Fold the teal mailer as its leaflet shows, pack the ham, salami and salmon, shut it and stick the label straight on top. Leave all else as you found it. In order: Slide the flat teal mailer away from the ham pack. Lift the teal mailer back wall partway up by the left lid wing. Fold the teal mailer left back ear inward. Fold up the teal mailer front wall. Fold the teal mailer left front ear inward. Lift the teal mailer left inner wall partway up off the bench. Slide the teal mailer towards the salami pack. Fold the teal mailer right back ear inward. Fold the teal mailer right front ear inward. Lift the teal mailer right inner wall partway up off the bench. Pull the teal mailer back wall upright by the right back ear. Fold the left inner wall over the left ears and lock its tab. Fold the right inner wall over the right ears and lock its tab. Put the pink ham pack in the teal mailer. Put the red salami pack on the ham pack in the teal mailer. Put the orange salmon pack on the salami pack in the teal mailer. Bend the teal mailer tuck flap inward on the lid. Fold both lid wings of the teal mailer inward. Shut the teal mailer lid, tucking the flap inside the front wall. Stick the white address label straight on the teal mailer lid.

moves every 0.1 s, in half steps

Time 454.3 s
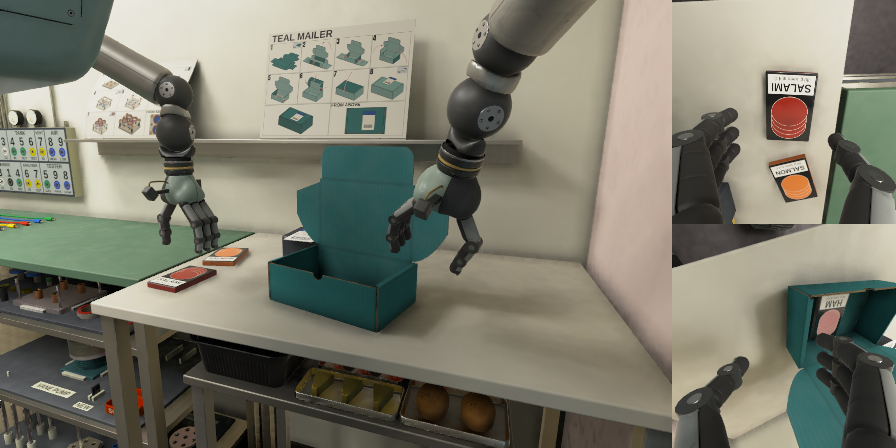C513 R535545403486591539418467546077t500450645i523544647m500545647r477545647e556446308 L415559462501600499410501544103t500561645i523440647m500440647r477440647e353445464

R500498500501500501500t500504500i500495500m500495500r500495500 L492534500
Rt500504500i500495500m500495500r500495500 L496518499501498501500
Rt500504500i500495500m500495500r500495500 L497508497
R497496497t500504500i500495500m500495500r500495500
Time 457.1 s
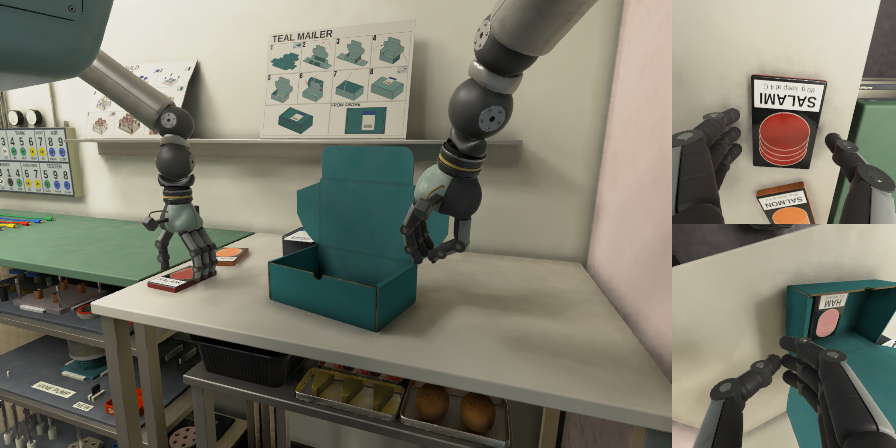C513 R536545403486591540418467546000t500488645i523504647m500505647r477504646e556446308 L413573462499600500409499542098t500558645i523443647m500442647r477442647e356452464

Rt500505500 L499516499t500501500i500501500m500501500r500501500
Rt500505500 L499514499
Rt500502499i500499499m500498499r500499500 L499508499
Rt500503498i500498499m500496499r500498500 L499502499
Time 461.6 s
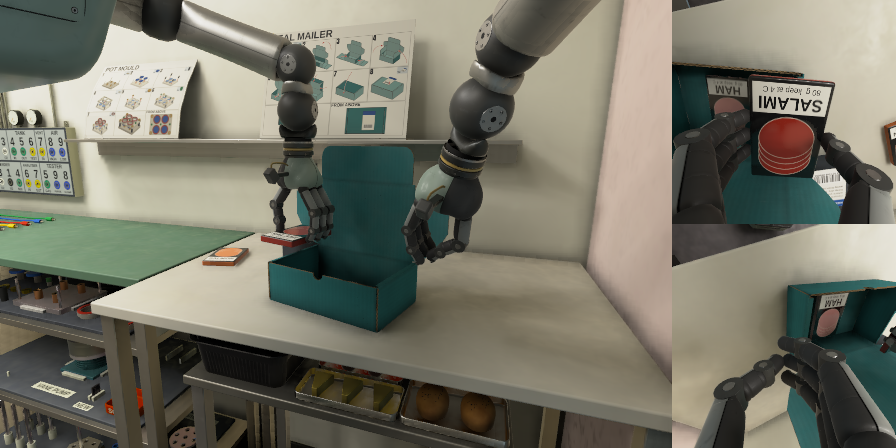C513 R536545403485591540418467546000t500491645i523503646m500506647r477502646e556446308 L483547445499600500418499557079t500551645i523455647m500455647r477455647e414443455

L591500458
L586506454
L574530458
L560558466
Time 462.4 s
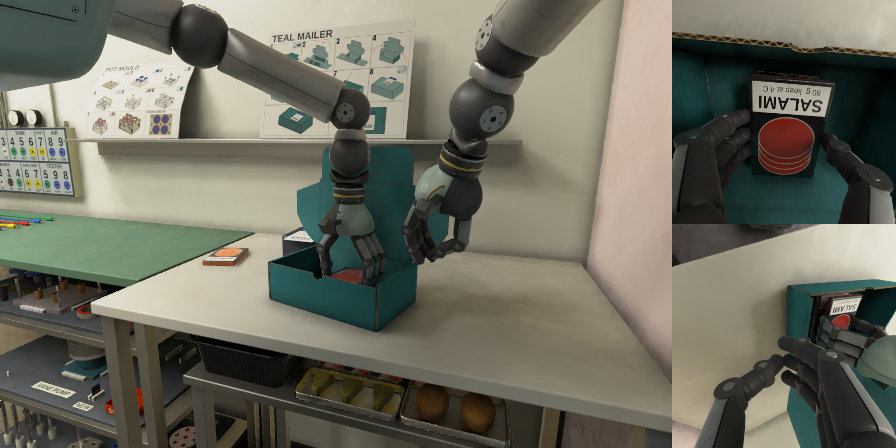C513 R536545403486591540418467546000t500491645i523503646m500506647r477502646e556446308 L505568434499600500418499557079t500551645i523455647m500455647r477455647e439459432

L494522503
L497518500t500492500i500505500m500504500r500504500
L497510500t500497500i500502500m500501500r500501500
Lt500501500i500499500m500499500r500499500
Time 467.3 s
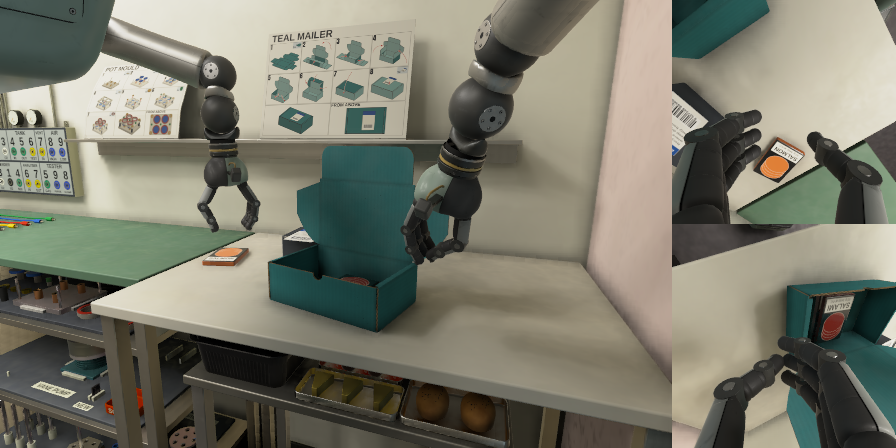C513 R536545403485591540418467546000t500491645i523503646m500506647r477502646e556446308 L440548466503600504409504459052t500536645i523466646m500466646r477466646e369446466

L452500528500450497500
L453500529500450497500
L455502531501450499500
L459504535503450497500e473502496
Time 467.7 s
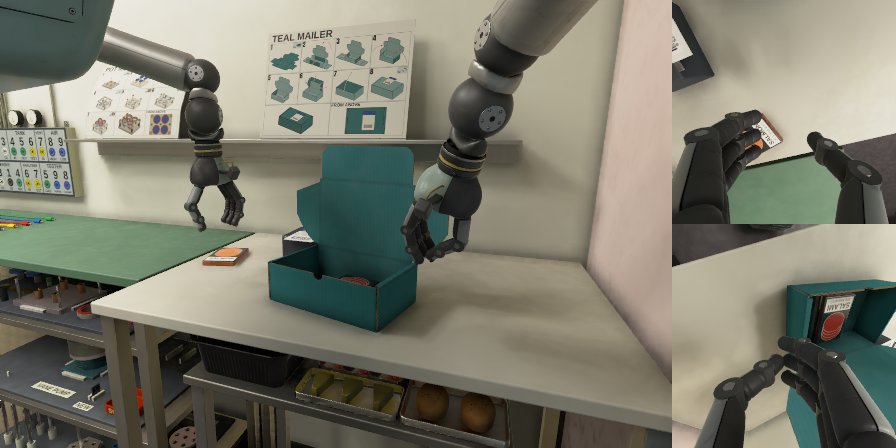C513 R536545403486591540418467546000t500491645i523503646m500506647r477502646e556446308 L430549473503600505431506428052t500536645i523466646m500466646r477466646e359448465

L464510538503450497500e479504496
L476522544501450499500e496510499
L487534547501450499500
L503540545501450499500
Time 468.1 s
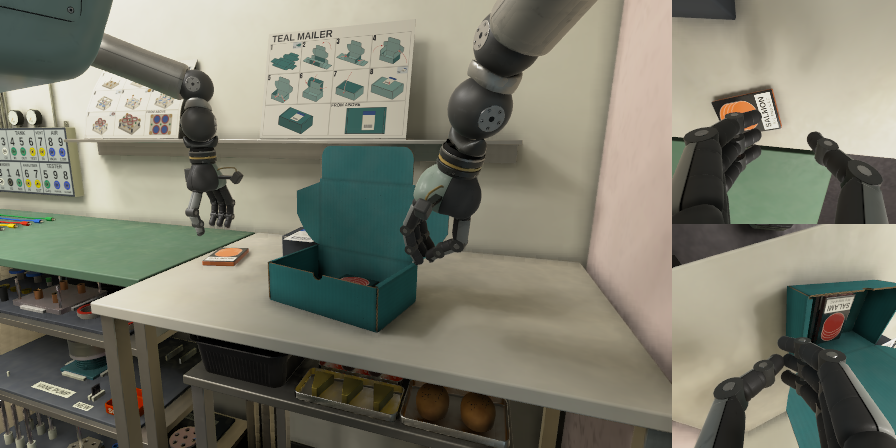C513 R535545403486591540418467546000t500491645i523503646m500506647r477502646e556446308 L423553482501600507463507407052t500536645i523466646m500466646r477466646e357450464

L511544542501452496500
L508544537501470499500
L504540530501488499500
L501528518501496499500
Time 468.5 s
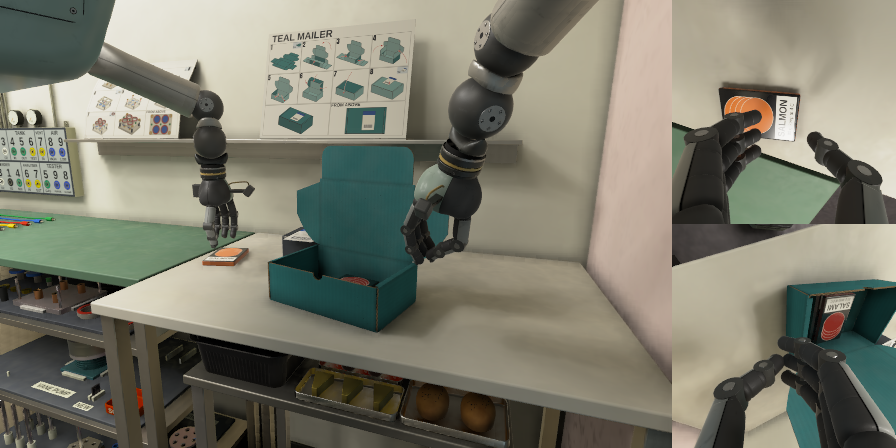C513 R536545403486591540418467546000t500491645i523503646m500506647r477502646e556446308 L425563492500600508491508401052t500536645i523466646m500466646r477466646e363456465

L499516510
L499506504
hold
hold
hold
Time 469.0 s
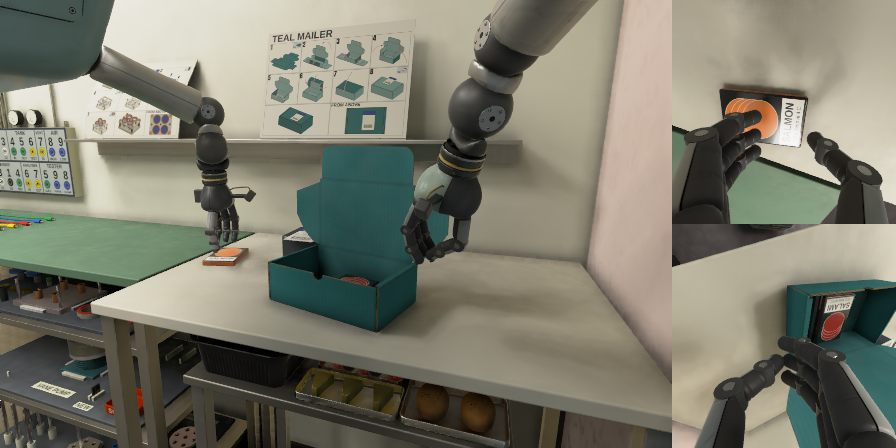C513 R536545403486591540418467546000t500491645i523503646m500506647r477502646e556446308 L425566494501600508492508401052t500536645i523466646m500466646r477466646e364457464

hold
L500498497
L501498499
hold
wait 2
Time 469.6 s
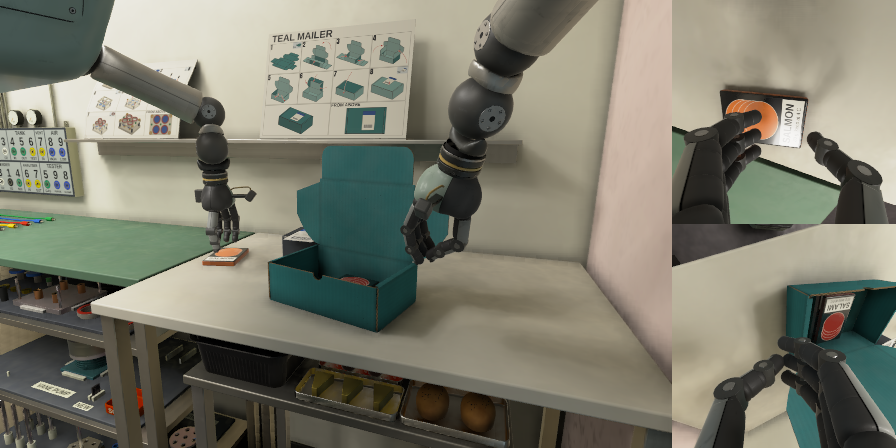C513 R536545403486591540418467546000t500491645i523503646m500506647r477502646e556446308 L426566494501600508492508401052t500536645i523466646m500466646r477466646e364457464

L496522496
L494544497
L496544499
L496528493500502500500e513508499
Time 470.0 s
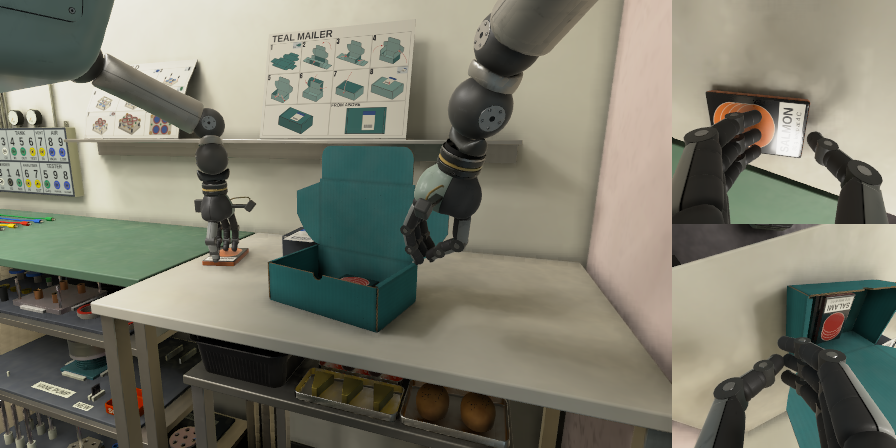C513 R535545403486591540418467546000t500491645i523503646m500506647r477502646e556446308 L425573494500600508492508401052t500536645i523466646m500466646r477466646e366461464

L482514467500508500500
L465502439501514499500
L454500425500516500500
L454500425500518500500m500500501
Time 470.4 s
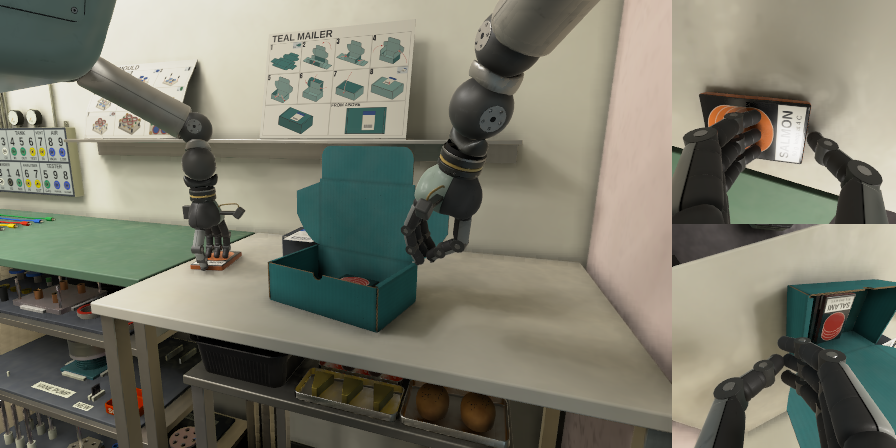C513 R536545403485591540418467546000t500491645i523503646m500506647r477502646e556446308 L420575484501600509484509402053t500536645i523466646m500466646r477466646e358460463

L455502426500518500500
L456502428499518501500r500501501e456496490
L458500429497518500500e459492490
L458500426497518500500i500501501m500501500e460494489
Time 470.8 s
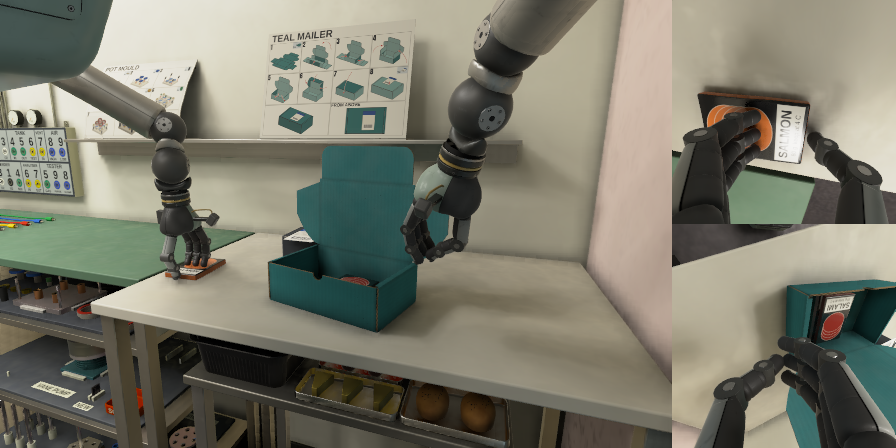C513 R536545403486591540418467546000t500491645i523503646m500506647r477502646e556445308 L410575468503600508470509405053t500536645i523466646m500465647r477465647e346459460

L456500428500518500500e462498487
L456502428500518500500
L456502428499518501500
L458500429499518501500
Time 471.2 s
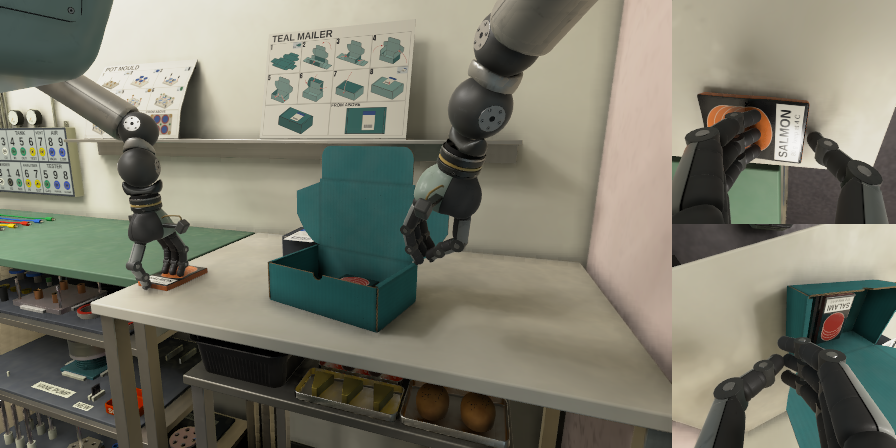C513 R535545403486591540418467546000t500491645i523503646m500506647r477502646e556446308 L402575453504600508458509410053t500536645i523465647m500465647r477465647e337459457

L456502428497518500500m500502499r500502499
L458502429497516500500i500502499
L458502429500518500500e470498484
L456502430500518500500
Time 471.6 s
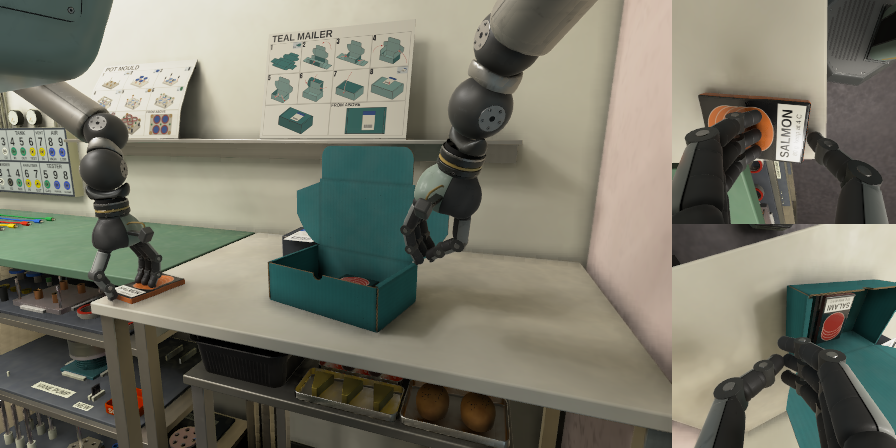C513 R535545403486591540418467546000t500491645i523503646m500506647r477502646e556446308 L394574440505600507448509415052t500536645i523466647m500466646r477466646e329459453

L461500438499516501500r500501500
L466500446499514501500
L476502462500510500500
L485502476500506500500i500499500
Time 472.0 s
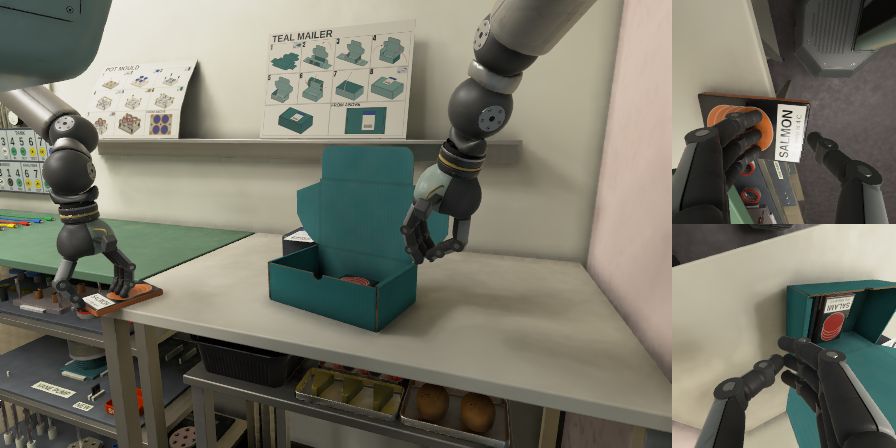C513 R535545403486591540418467546000t500491645i523503646m500506647r477502646e556446308 L386575427506600507438509422052t500536645i523467646m500467646r477466646e323460449

L493500487
hold
Lm500500501
hold
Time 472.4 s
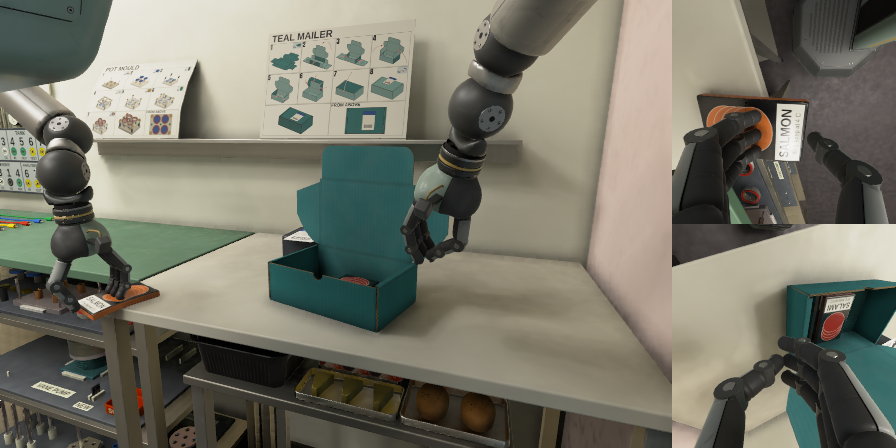C513 R535545403486591540418467546000t500491645i523503646m500506647r477502646e556446308 L385574425506600507437509423052t500536645i523466646m500466647r477466646e322460448

L499502499501500499500
L499506496509500492500r500500501
L499510493518500485500
L496510493523500480500
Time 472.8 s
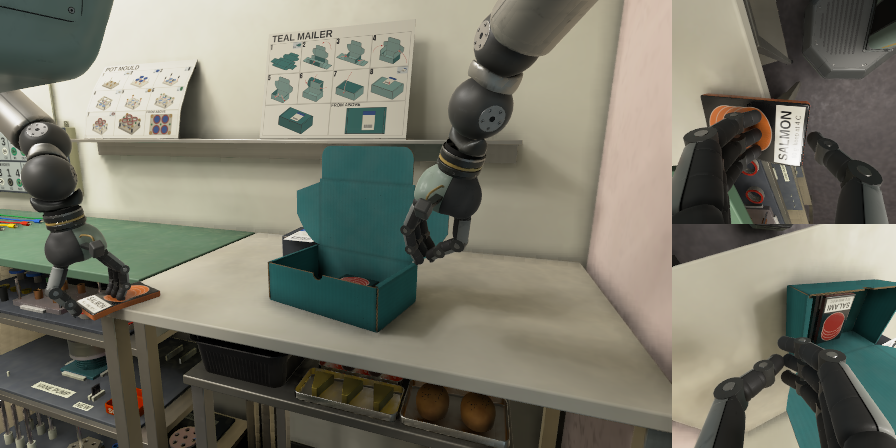C513 R536545403485591540418467546000t500491645i523503646m500506647r477502646e556446308 L385576425512598514438518424052t500536645i523466646m500466647r477466647e318460445

L494508497521500482500e456506459
L494508500523500483500i500500501e469518466
L496508501523502483500e485528476
L496508501523502483500e494540480
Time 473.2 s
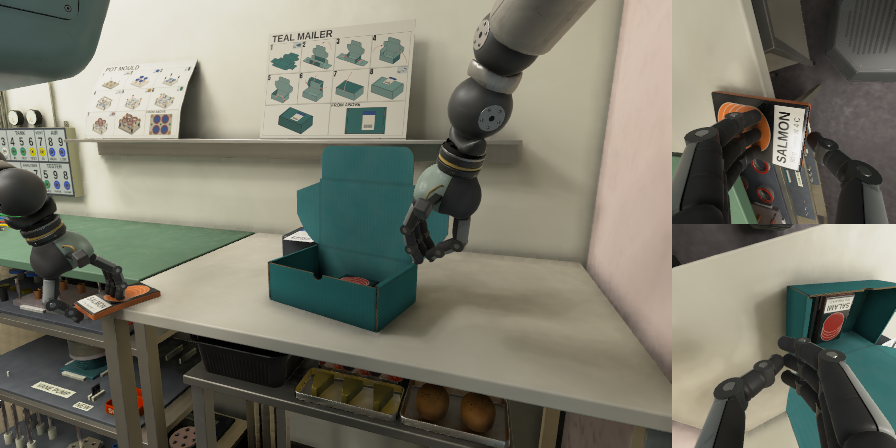C513 R535545403486591540418467546000t500491645i523503646m500506647r477502646e556446308 L385577424525592530442539429052t500536645i523466647m500466647r477466647e311463438

L496510501524500482500t500498500i500502500m500502500r500502500e501552482
L497508503526500480500t500495500i500505500m500506500r500506500e509558483
L499504504526500480500t500492500i500508500
L500502506526500480500t500495500i500506500m500506500r500506500
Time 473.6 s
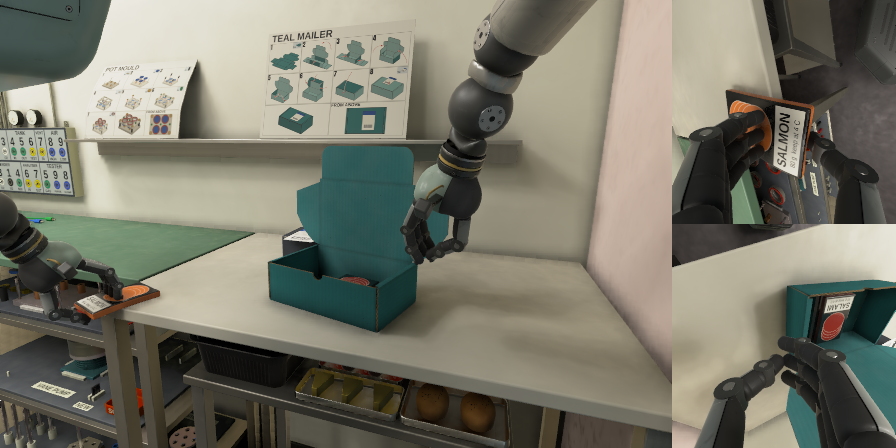C513 R535545403486591540418467546000t500491645i523503646m500506647r477502646e556446308 L385578425536583543448556436045t500533645i523469647m500470647r477470647e312474434

L501504507527500479500t500495500i500506500m500506500r500506500
L503504506527500479500t500494499i500505499m500506499r500506499e509556469
L503502503524500482500t500497499i500502499m500502499r500502499e502548462
L501496501511498492500t500494499i500504499m500503499r500503499
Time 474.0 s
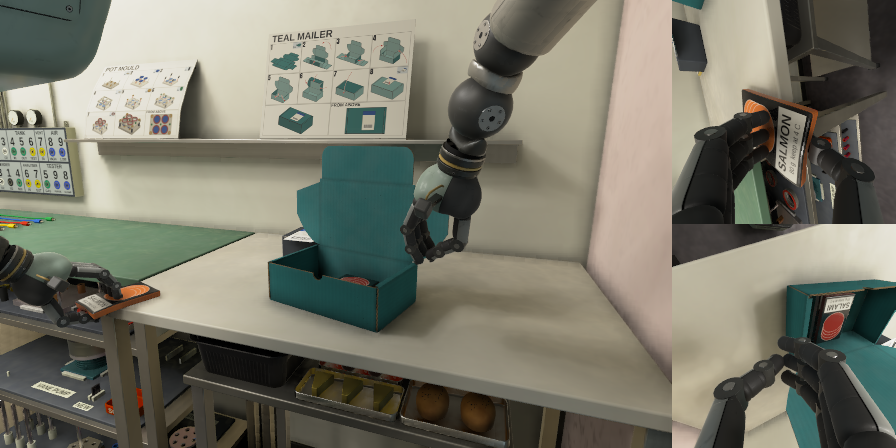C513 R535545403486591540418467546000t500491645i523503646m500506647r477502646e556446308 L386579426548566558458575449034t500527645i523475646m500475646r477475646e314485428

L501490501497498503500t500492498i500504499m500504499r500504499e489488497
L503488503491500508500e484472504
L501488501490500510500t500494499i500503500m500504500r500504500e484470507
L501488501490500507500t500501502i500501501m500501501r500501501
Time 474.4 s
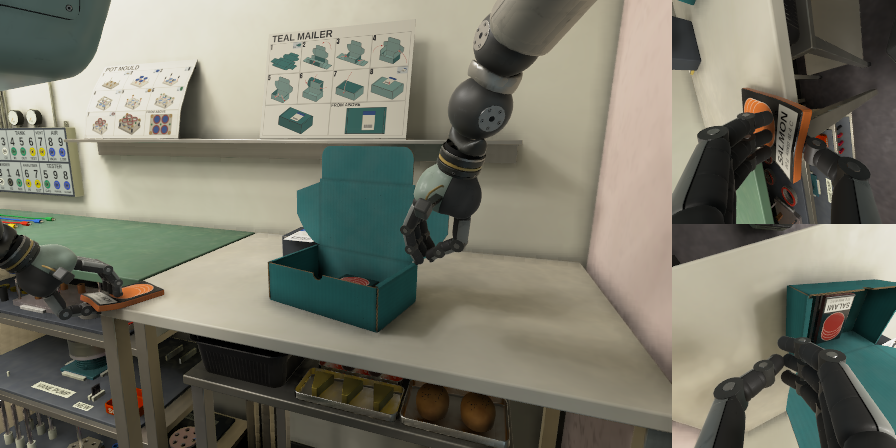C513 R535545403486591540418467546000t500491645i523503646m500506647r477502646e556446309 L387577427544571554455570445024t500521643i523479646m500479646r477479646e311481428

L500494500t500499502i500503501m500503501r500503501
Lt500498501i500504500m500504500r500504500
Lt500496500i500505500m500505500r500505500
Lt500498500i500501500m500501500r500501500
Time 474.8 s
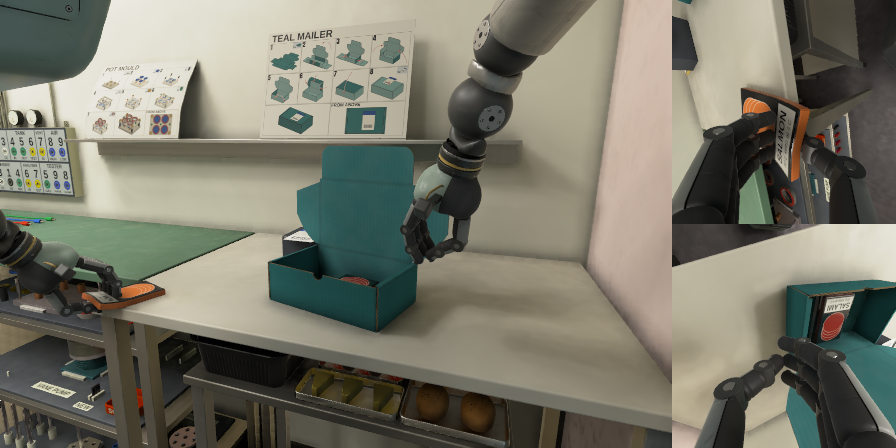C513 R535545403486591540418467546000t500491645i523503646m500506647r477502646e556446308 L387576427543573553454568443018t500519645i523483646m500483647r477483647e311479428

hold
R500500500 L500496500497500503500t500497500i500503500m500503500r500503500
L500492500496500504500t500495500i500505500m500505500r500505500
L501494499497500503500t500495500m500505500r500505500
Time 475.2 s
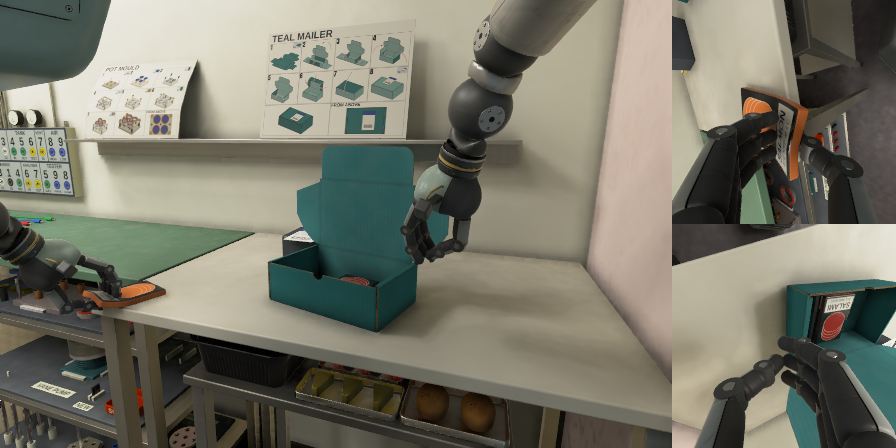C513 R536545403486591540418467546000t500491645i523503646m500506647r477502646e556446309 L387576427542575551453566442015t500517645i523485647m500485647r477485647e310478429

Lt500495500i500505500m500506500r500505500
Lt500494500i500505500m500506500r500506500
Lt500494500i500505500m500507500r500506500
Lt500493500i500506500m500508499r500506500
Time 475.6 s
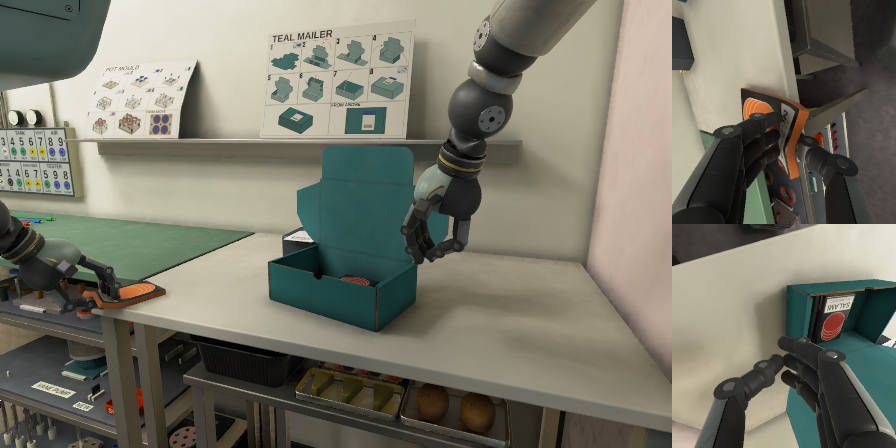C513 R535545403486591540418467546000t500491645i523503646m500506647r477502646e556446309 L387575427542575551452566442008t500514646i523490647m500488649r477490648e310478429

Lt500498499i500506499m500509498r500507499
L500502500i500507499m500510498r500508499
Li500507499m500505498r500508499
Li500507499
R499500499 Lt500494498i500503499m500506498r500504498
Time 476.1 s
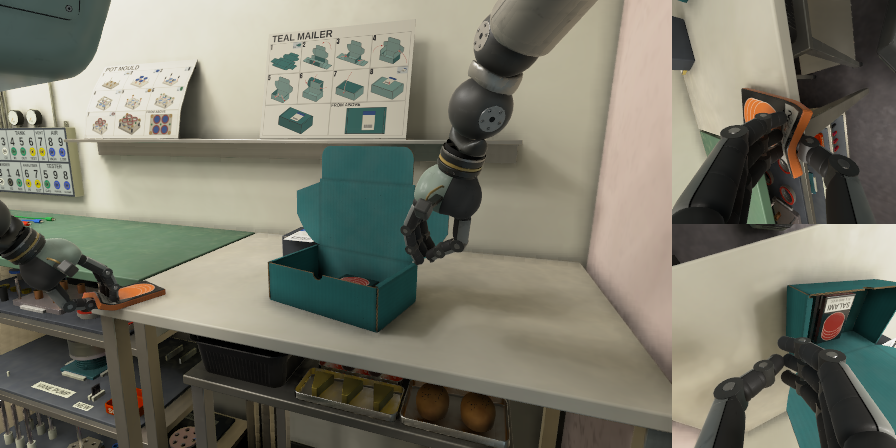C513 R536545403486591540418467546000t500491645i523503646m500506647r477502646e556446309 L387575427542575551453566442007t500516646i523494648m500491649r477494649e310478429

Lt500491497i500503498m500508497r500505497
Lt500490497i500504498r500506497
L503488506i500504498m500508497
L511468514
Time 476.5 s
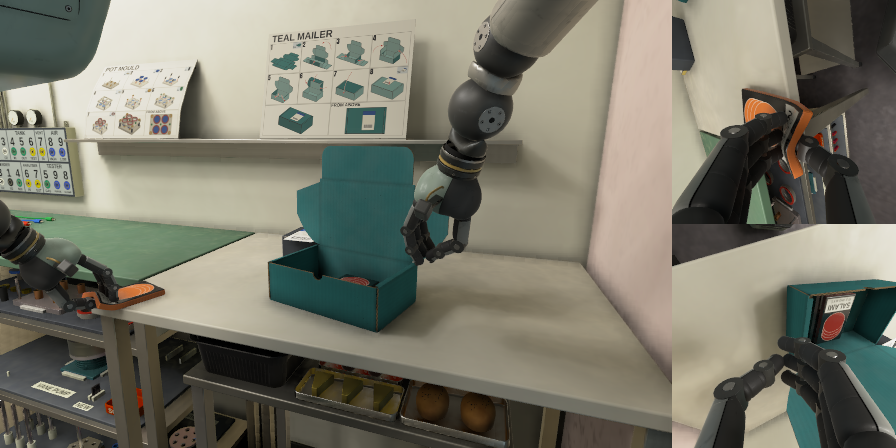C513 R536545403486591540418467546000t500491645i523503646m500506647r477502646e556446309 L387575427542575551452566442006t500515646i523495647m500492648r477496648e310477429

L521454530501506499500
L528448537504518496500t500490496
L531448540507524493500i500503498m500508497
L531448540507524493500
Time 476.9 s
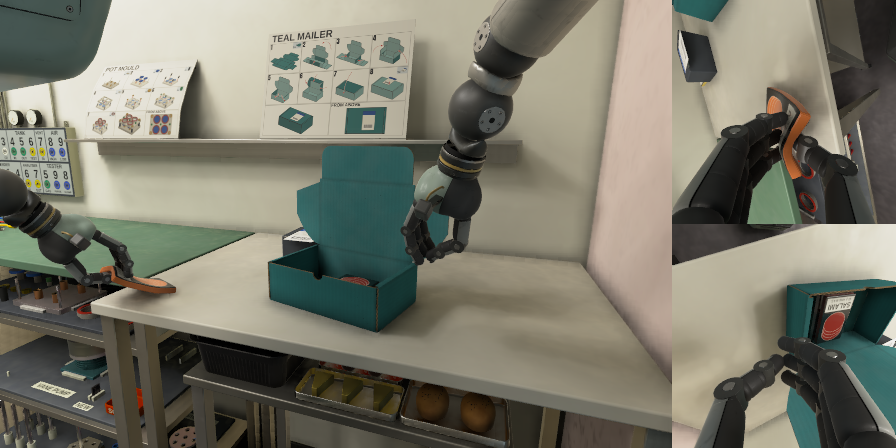C513 R536545403486591540418467546000t500491645i523503646m500506647r477502646e556446309 L393564436549573548448569449004t500513646i523496647m500492649r477497647e306465431

L532450538504524493500t500490496i500504498m500509496r500505498
L534450540504524493500
L524464527504516496500
L510484510503506497500
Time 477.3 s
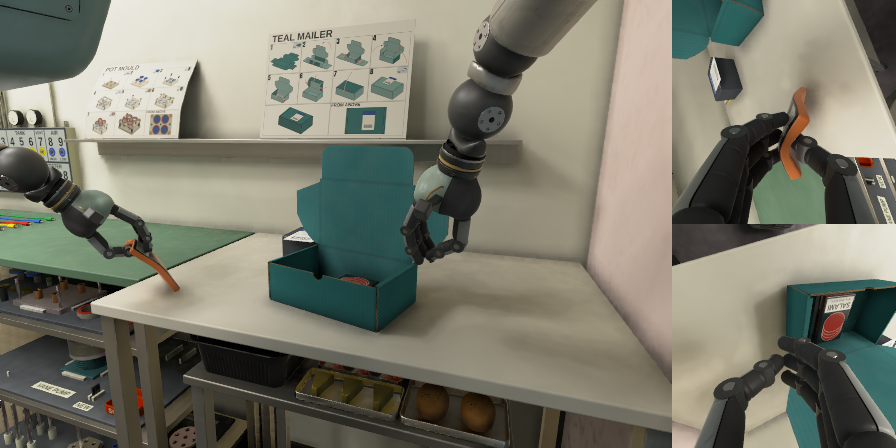C513 R536545403486591540418467546000t500491645i523503646m500506647r477502646e556446309 L400555444559569542444573460004t500513645i523496646m500491649r477498647e303454431

L500496500
hold
hold
hold
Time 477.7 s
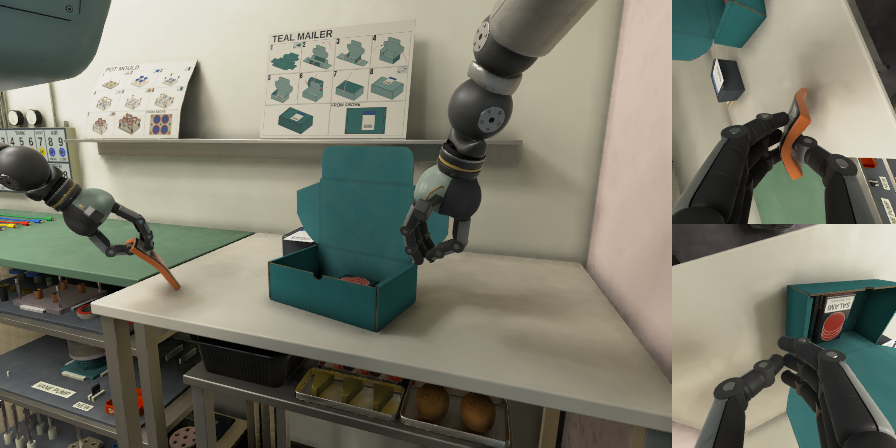C513 R535545403486591540418467546000t500491645i523503646m500506647r477502646e556446309 L400554444560568542444573461003t500512645i523496646m500491649r477498647e303454431

hold
hold
hold
L535480510500522497500
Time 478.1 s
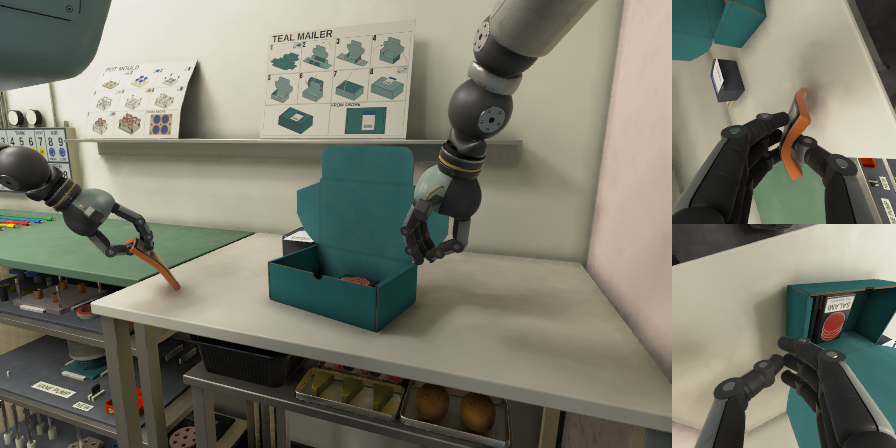C513 R536545403486591540418467546000t500491645i523503646m500506647r477502646e556446309 L400554444560568542444573460003t500512645i523496646m500491649r477498647e303454431

L569460524500542497500
L579452531500548497500
L579452531500550497500
L579452531500550497500
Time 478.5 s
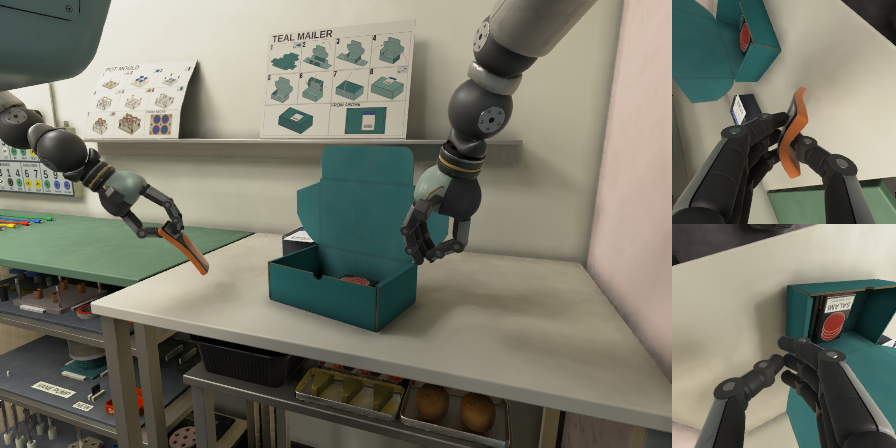C513 R536545403486591540418467546000t500491645i523503646m500506647r477502646e556446309 L415547449571567524437575478003t500512645i523497646m500491649r477498647e304450433

L580450530500550497500
L580452530499550496500
L582454529499548496500
L588458520500548497500e577530564
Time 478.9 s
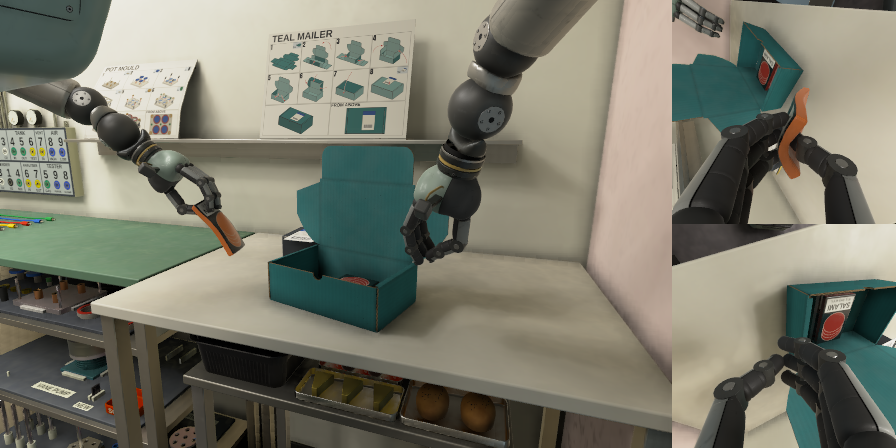C513 R535545403486591540418467546000t500491645i523503646m500506647r477502646e556446309 L435536456577564492436577505003t500512645i523497646m500491649r477498647e313456442

L592464510500550497500
L593476495500550497500
R500498497 L593488481500546497500
L593492469501538499500
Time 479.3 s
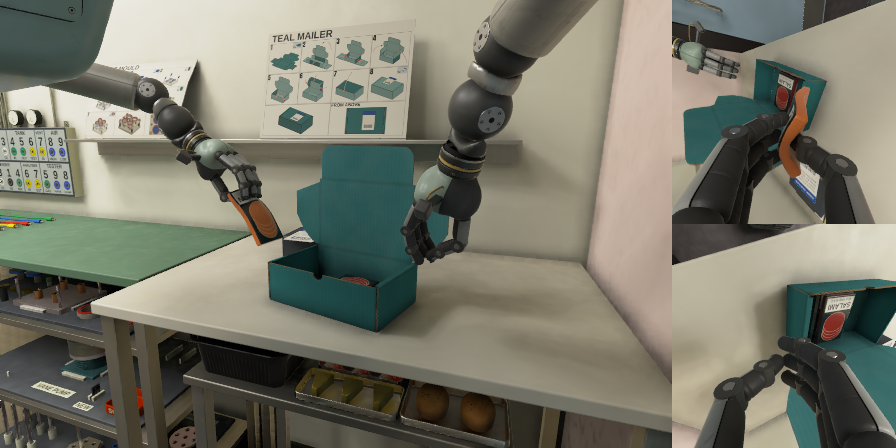C513 R536545404486591540418467546000t500491645i523503646m500506647r477502646e556446308 L453531456571562467443578525003t500512645i523497646m500491649r477498647e335462455

L592496462501530499500
L591498461501518499500
L588498461e583514516
L588500461e582512512
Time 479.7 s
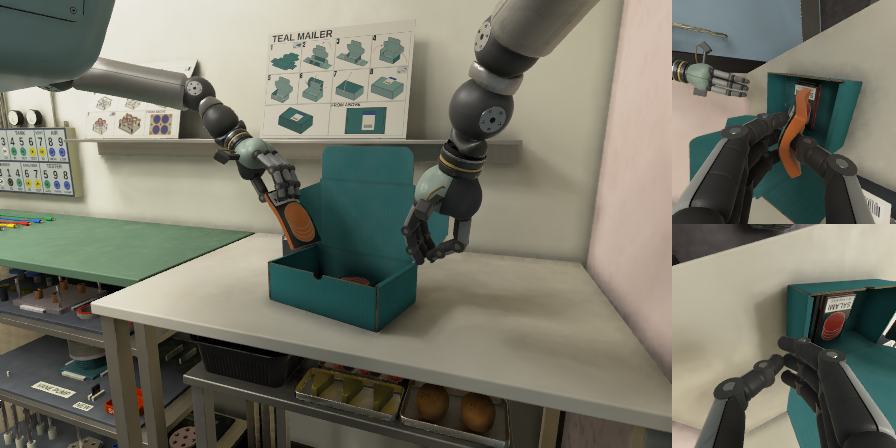C513 R536545403486591540418467546000t500491645i523503646m500506647r477502646e556446308 L476530447564562455450579535003t500512645i523497646m500491649r477498647e356466461

L586502462
L582518464
L572538468
L547564479
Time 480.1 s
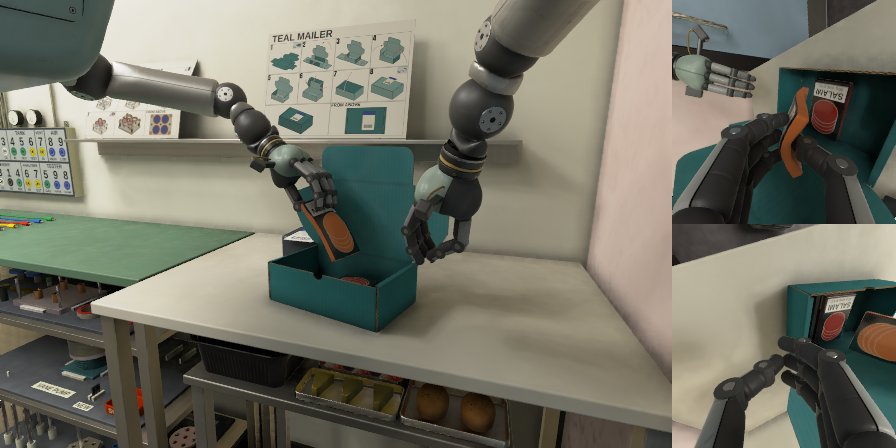C513 R536545403486591540418467546000t500491645i523503646m500506647r477502646e556446308 L494534439564562455449579535003t500512645i523497646m500491649r477498647e373471461

L523584489
L503582497
L497564500
L496548499503500503500
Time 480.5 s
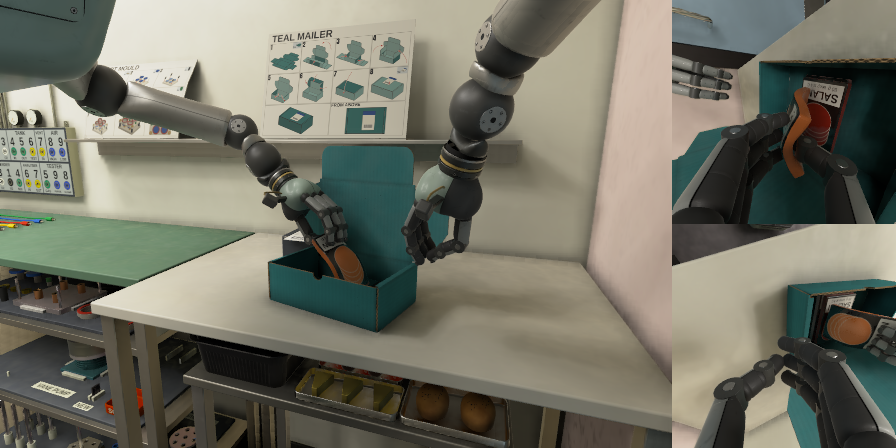C513 R536545403486591540418467546000t500491645i523503646m500506647r477502646e556446308 L497551438565562455449579535003t500512645i523497646m500491649r477498647e379479458

L496538499504500507500
L499532499508500511500t500494498i500502500m500508497r500503499e530494499
L500530497511498517500t500495498i500501500r500502499
L501526499515498521500
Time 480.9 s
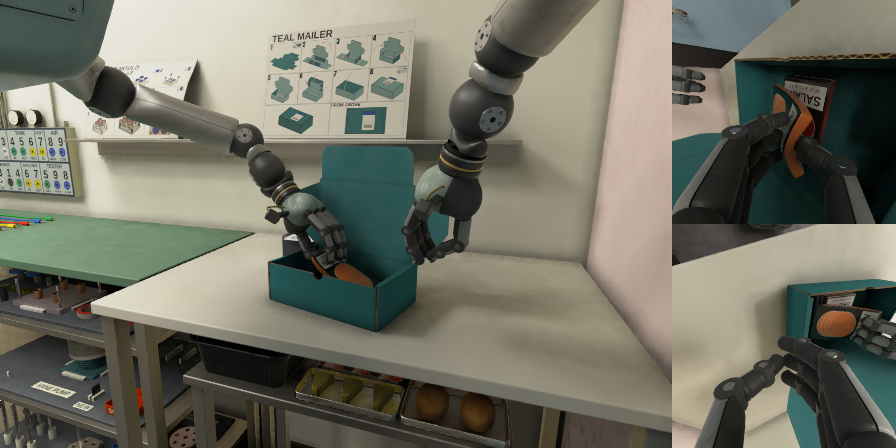C513 R536545403486591540418467546000t500491645i523503646m500506647r477502646e556446308 L497559438559569459443572539004t500513645i523496647m500492649r477498647e385478457

L500528497517500526500t500495498
L500522497518500527500t500494498
L500518497518500524500t500493498i500502499
L499510499513500516500t500492497m500508497r500503498
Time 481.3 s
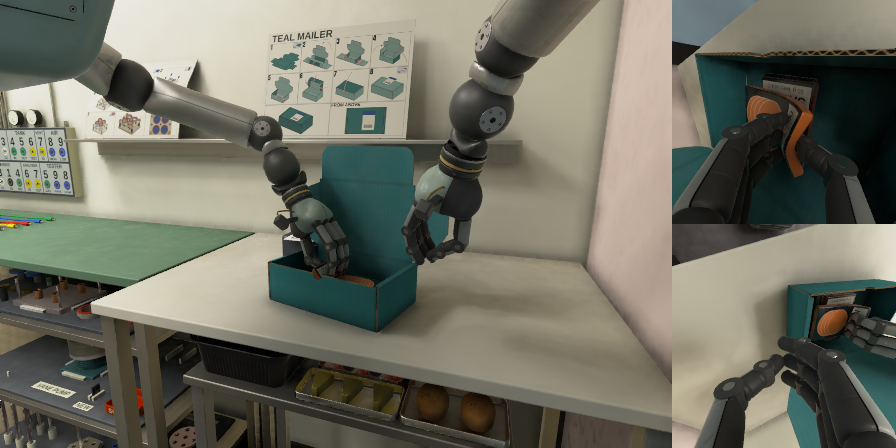C513 R536545403486591540418467546000t500491645i523503646m500506647r477502646e556446308 L498565438545584469431555548004t500514646i523496647m500492648r477497647e395475456

Lt500494498m500507498r500502499
L497498500
Li500501499
hold
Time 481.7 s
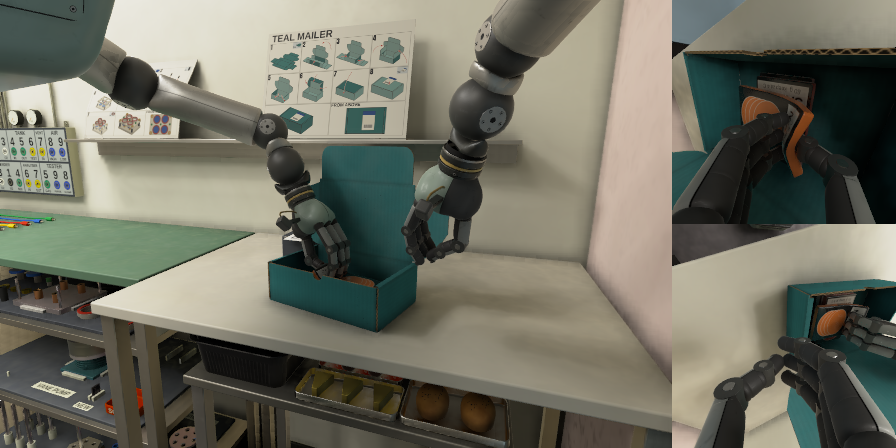C513 R536545403486591540418467546000t500491645i523503646m500506647r477502646e556446308 L498566438542586471430552549004t500514646i523496646m500493649r477497647e397475456

hold
hold
L496498499
hold
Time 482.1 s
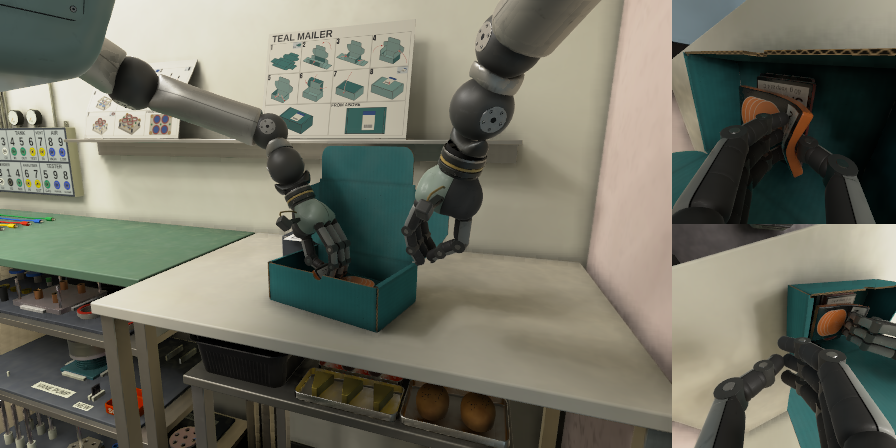C513 R536545403485591540418467546000t500491645i523503646m500506647r477502646e556446308 L498566438542586471430552549004t500514646i523496646m500493649r477497647e397475456

hold
hold
L496498501508500511500t500496498i500499500m500504497r500500499
L494500503515500524500t500503499i500491501m500495498r500490500
L496498501518500527500t500512499i500484500m500487498r500486499
